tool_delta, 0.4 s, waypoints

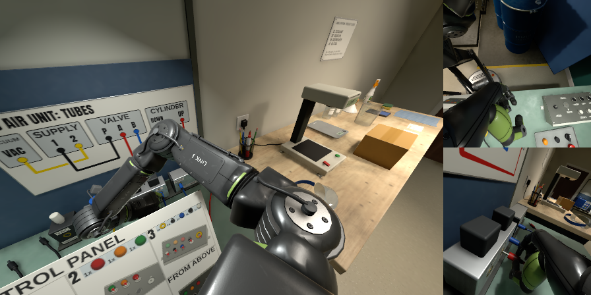R -270 537 340, -4 93 37, 78 -20 59, 2, tips 18 33 107, 19 57 108, 7 45 63, -10 42 56, -22 42 51. L -480 225 -126, -69 73 -1, -60 -56 57, 12, tips 18 -28 106, 17 -66 108, 7 -44 74, -10 -40 66, -21 -39 60. Base. Head -56 36. Camera 577, 0 59 81, 100 0 0

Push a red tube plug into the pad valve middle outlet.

R494500498500500500498t502520487i504481486m500500500r500500500l500500500 L499501501500500500501t500500500i500500500m500500499r500499500l500500500 B500500500 E501500
